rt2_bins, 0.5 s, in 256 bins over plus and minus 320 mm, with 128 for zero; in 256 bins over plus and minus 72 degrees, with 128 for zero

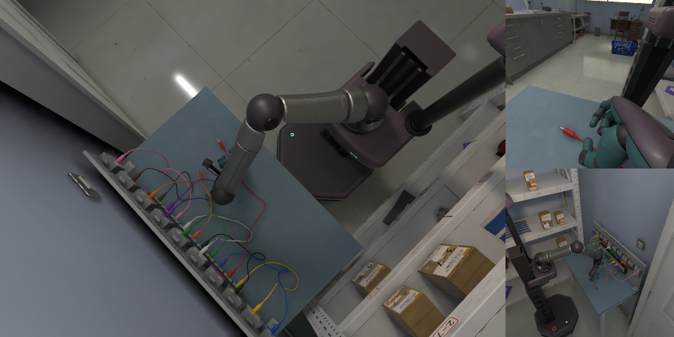R 456 -233 63, 1 -53 -85, -100 2 -3, 8, tips 17 30 107, 18 64 108, 7 44 74, -10 40 66, -21 39 60. Base. Camera 570 37 1497, -10 -11 -99, -74 68 0

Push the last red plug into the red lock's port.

0 127 125 121 128 128 123 231 128 128 128 128 128 128 128 128 128 128 128 128 128 128 128 128 128 128
